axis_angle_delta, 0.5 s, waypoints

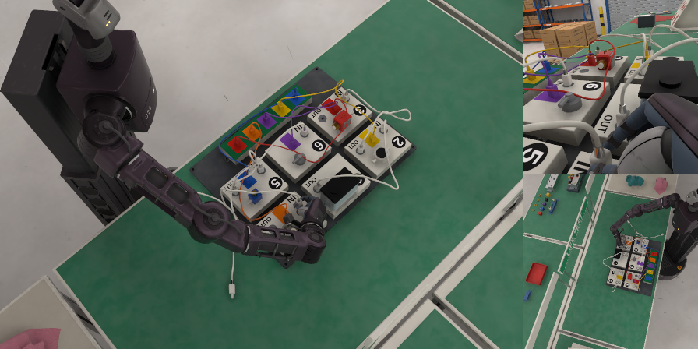R 518 -128 71, -55 47 -69, 64 77 2, 4, tips 15 28 105, 14 50 105, 6 38 53, -9 36 47, -18 35 43. Base. Camera 566 -729 1486, -10 43 -90, 99 13 -5

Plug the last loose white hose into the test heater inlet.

position: -0.1 0.0 -0.5; rotation: -0.79 0.57 -0.23 0.1; gripper: 0.0; thumb: 0.3 2.2 -0.8; index: 0.2 -1.9 -0.8; middle: 0.0 0.0 0.0; ring: 0.0 -0.1 0.0; little: 0.0 -0.1 0.0
base: 0.0 0.0 0.0
